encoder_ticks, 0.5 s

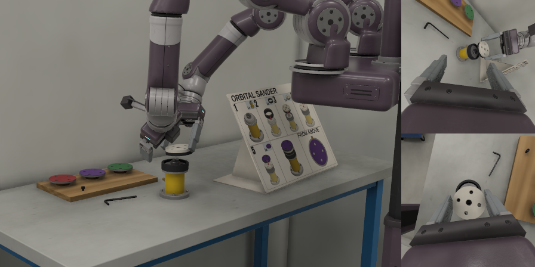R joints -16 50 66 22 52 49 66, 480 68 995, -8 59 -80, 100 5 -6, 73. L joints 37 64 5 108 82 54 54, 433 247 1048, 41 -69 -59, -30 -71 63, 94. Torso joints 933. Base. Camera -369 1635 1423, 44 -87 -22, -89 -45 3
1868,2619,2804,2300,2638,2602,2802,73,2472,2775,2107,3280,2978,2665,2667,94,933,0,0,2048

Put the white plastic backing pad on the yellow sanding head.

1831,2681,2722,2314,2638,2600,2849,63,2472,2781,2108,3277,2980,2665,2664,94,936,0,0,2048
